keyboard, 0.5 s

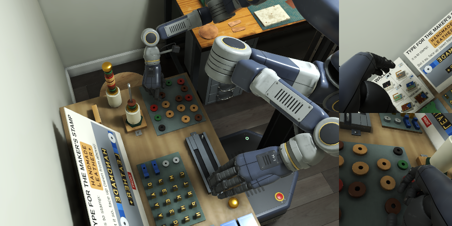R -28 1183 837, 27 96 -6, -22 0 -98, 24, tips 16 20 106, 16 73 108, 6 43 74, -10 40 66, -21 39 59. L 153 761 302, -25 97 -5, 95 26 18, 96, tips 15 12 123, 21 -106 124, 4 -106 125, -13 -107 122, -28 -104 102. Base. Camera 2022, 0 85 53, 100 0 0

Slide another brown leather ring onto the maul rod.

R> d1 f17 w1
